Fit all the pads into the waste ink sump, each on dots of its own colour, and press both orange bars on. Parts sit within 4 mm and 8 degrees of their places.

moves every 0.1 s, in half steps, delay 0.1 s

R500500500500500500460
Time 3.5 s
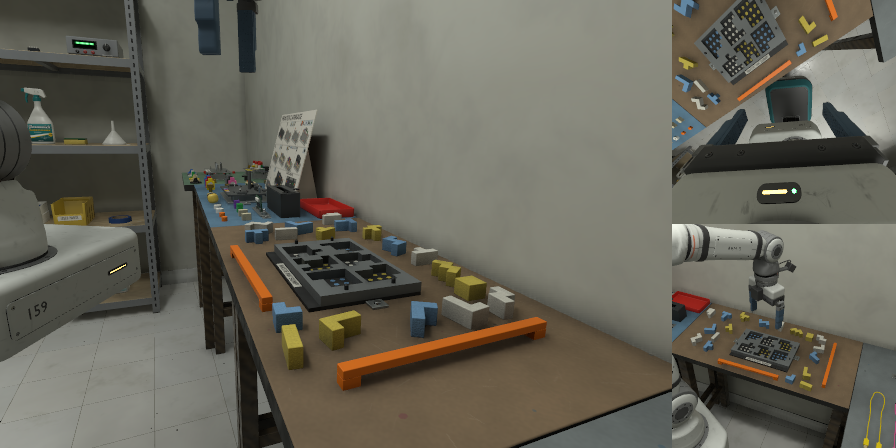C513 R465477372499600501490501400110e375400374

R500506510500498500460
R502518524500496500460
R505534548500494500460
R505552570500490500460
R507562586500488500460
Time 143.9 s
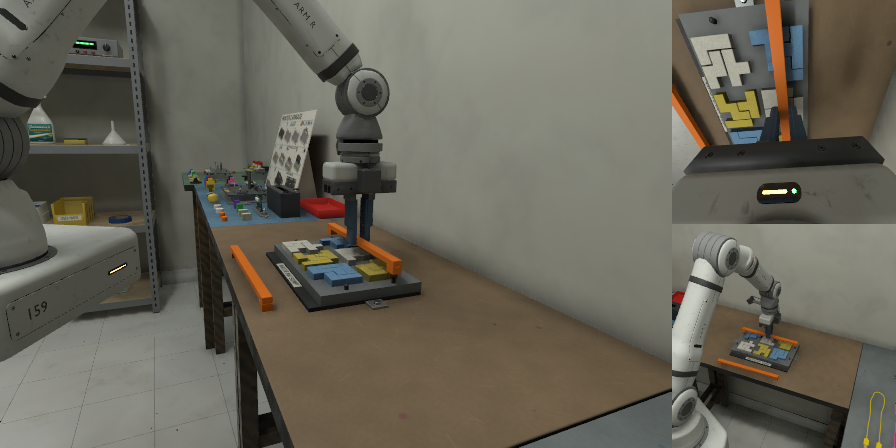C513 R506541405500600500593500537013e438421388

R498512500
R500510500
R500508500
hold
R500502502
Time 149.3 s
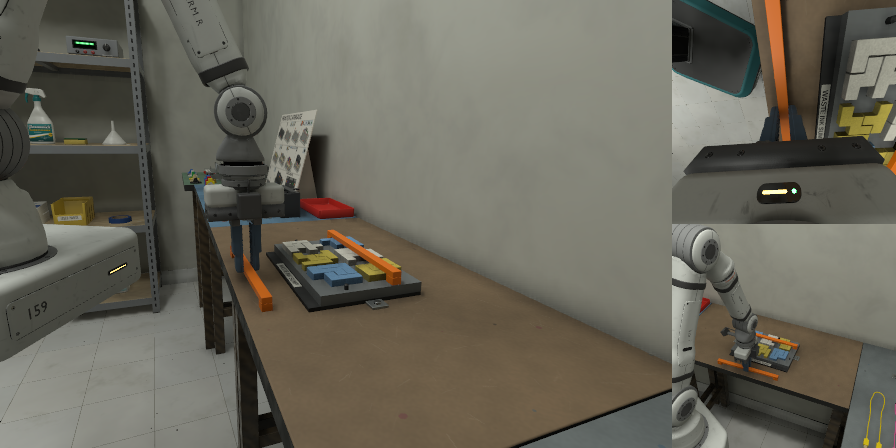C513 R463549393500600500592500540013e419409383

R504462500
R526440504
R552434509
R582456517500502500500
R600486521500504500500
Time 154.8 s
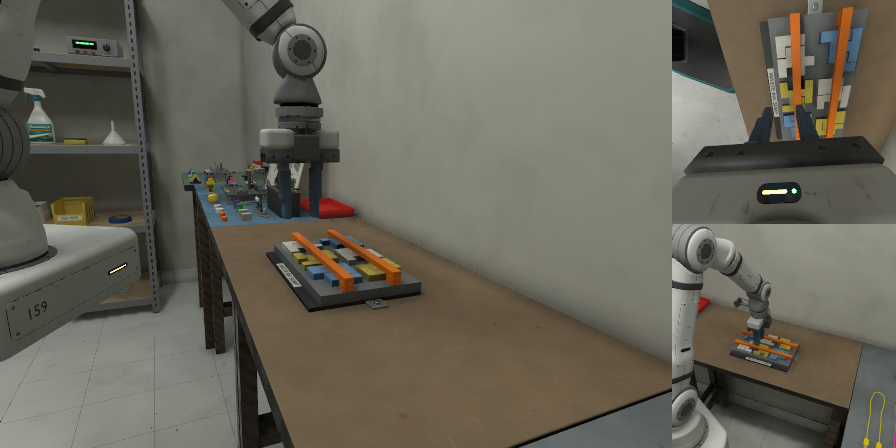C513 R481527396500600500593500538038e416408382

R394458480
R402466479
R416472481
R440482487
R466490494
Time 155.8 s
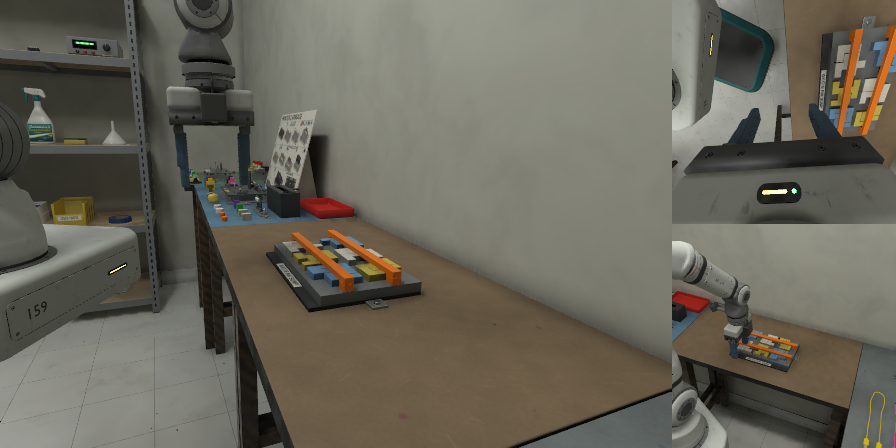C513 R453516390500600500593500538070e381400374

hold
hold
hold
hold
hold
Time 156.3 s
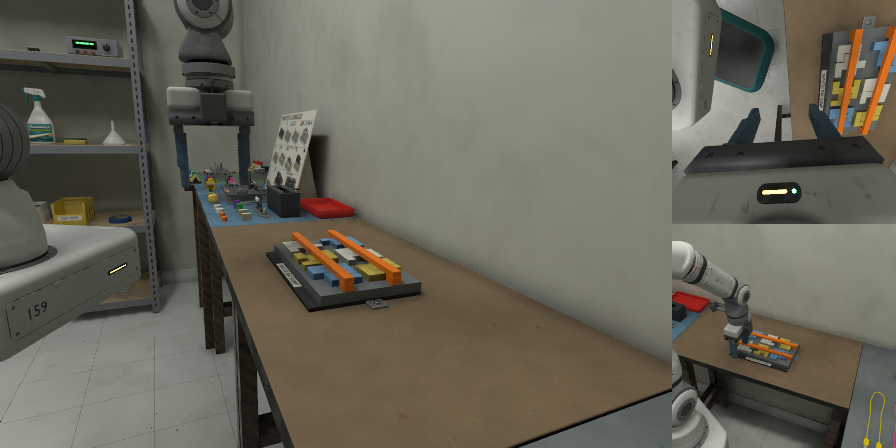C513 R453516390500600500593500538070e381400374

done
